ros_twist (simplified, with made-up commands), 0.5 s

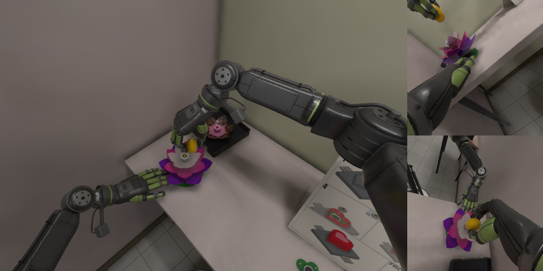R 454 88 966, 4 -1 -100, -44 90 -2, 28, tips 15 26 124, 24 68 125, 6 69 126, -10 43 56, -22 41 51. L 364 229 760, 17 -23 -96, -63 72 -29, 28, tips 55 -104 74, 27 -143 97, 4 -151 106, -18 -145 98, -40 -123 85. Base. Head 7 49. Camera 100 11 1417, 65 8 -75, 12 -99 0

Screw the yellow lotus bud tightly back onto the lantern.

right_twist: {linear: {x: 0.029, y: 0.051, z: -0.048}, angular: {x: -0.01, y: 0.08, z: 0.36}}
right_gripper: {position: 0.013}
right_thumb: {thumb_x: 0.000, thumb_y: -0.001, thumb_z: 0.002}
right_index: {index_x: -0.001, index_y: -0.002, index_z: 0.002}
right_middle: {middle_x: 0.000, middle_y: 0.000, middle_z: 0.001}
right_ring: {ring_x: 0.000, ring_y: 0.000, ring_z: 0.000}
right_little: {little_x: 0.000, little_y: 0.000, little_z: 0.000}
left_twist: {linear: {x: 0.009, y: -0.010, z: -0.016}, angular: {x: 0.00, y: 0.00, z: 0.00}}
left_gripper: {position: 0.028}
left_thumb: {thumb_x: 0.000, thumb_y: 0.000, thumb_z: 0.000}
left_index: {index_x: 0.000, index_y: 0.000, index_z: 0.000}
left_middle: {middle_x: 0.000, middle_y: 0.000, middle_z: 0.001}
left_ring: {ring_x: 0.000, ring_y: 0.000, ring_z: 0.000}
left_little: {little_x: 0.000, little_y: 0.000, little_z: 0.000}
cmd_vel: {linear: {x: 0.000, y: 0.000}, angular: {z: 0.000}}
head: {pan: 0.00, tilt: 0.00}
